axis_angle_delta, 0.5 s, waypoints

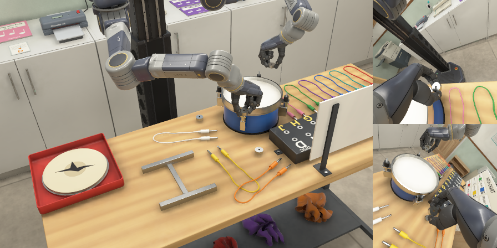R 568 6 157, 0 0 -100, -12 99 0, 19, tips 15 29 124, 24 63 125, 6 63 125, -10 42 57, -22 41 53. L 366 290 145, 0 0 -100, 93 37 0, 19, tips 15 -29 124, 24 -63 125, 6 -63 125, -10 -41 57, -21 -41 52. Base. Camera 1361 -614 866, -71 37 -60, 50 86 -6

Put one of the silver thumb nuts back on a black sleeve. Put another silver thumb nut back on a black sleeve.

right position: -4.5 3.5 -0.1; rotation: -0.01 0.00 1.00 37.8; gripper: 0.5; thumb: 0.2 1.5 -0.5; index: -0.1 -0.8 -0.2; middle: 0.0 -0.7 -0.2; ring: 0.0 0.1 -0.2; little: 0.0 0.1 -0.2
left position: 0.1 -5.6 1.2; rotation: -0.03 0.01 1.00 7.2; gripper: 0.5; thumb: 0.1 -1.7 -0.5; index: -0.1 0.9 -0.3; middle: 0.0 0.8 -0.4; ring: -0.1 -0.1 -0.1; little: 0.0 0.0 0.0
